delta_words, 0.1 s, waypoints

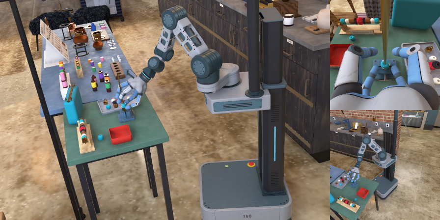R -335 915 1846, -75 63 -19, 26 55 79, 59, tips 0 -39 158, 39 0 157, 0 39 158, -39 0 158. Base. Camera 1013, -6 47 88, 99 12 0

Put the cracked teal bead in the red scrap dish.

R left 8 near 1 tipaway 0 open 1t500500500i500500500m500500500r500500500 B500500500
